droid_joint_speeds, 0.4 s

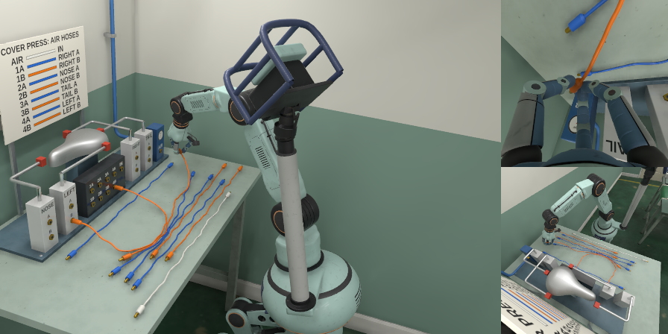R joints 27 18 82 -6 49 -62, 530 -302 102, 21 -30 -93, 77 64 -4, 7, tips 0 -24 146, 2 0 145, -7 1 148. Torso joints 84. Base. Camera -206 1296 919, 23 -87 -44, -95 -30 10

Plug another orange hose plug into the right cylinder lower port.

[-0.12, -0.16, 0.17, 0.28, -0.10, -0.72, 0.86, 0.000, 0.000, 0.000, 0.000, 0.000, 0.000, 0.000, 0.000, 0.000, 0.000, 0.000, 0.000, 0.000]
